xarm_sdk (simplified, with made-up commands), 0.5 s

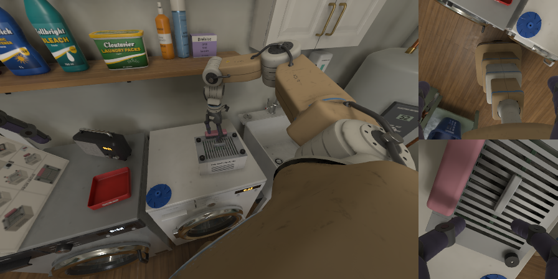R 425 -439 176, 0 1 -100, -99 15 0, 50, tips 0 -33 146, 0 33 147. L 398 95 486, 0 0 -100, 0 -100 0, 126, tips 0 75 146, 0 -74 147. Base. Head -45 44. Camera 75 -60 646, 51 -51 -70, -71 -71 0
right.set_servo_cartesian([424.5, -438.8, 175.8, 179.7, 0.8, -98.5])
right.set_gripper_position(335)
right.move_thumb(0.0, -33.3, 145.8)
right.move_index(0.0, 33.0, 146.6)
left.set_servo_cartesian([398.4, 95.3, 485.7, -179.9, 0.1, 0.0])
left.set_gripper_position(850)
left.move_thumb(0.0, 74.6, 146.0)
left.move_index(0.0, -74.1, 146.5)
base.move(0.0, 0.0, 0.0)
head.move(-44.9, 44.0)

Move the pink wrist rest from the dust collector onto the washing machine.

right.set_servo_cartesian([458.6, -501.0, 172.3, 180.3, 0.1, -123.6])
right.set_gripper_position(337)
right.move_thumb(0.0, -33.4, 145.8)
right.move_index(0.0, 33.3, 146.6)
left.set_servo_cartesian([398.6, 95.0, 485.6, -179.9, 0.2, 0.0])
base.move(-0.1, -0.1, 0.0)
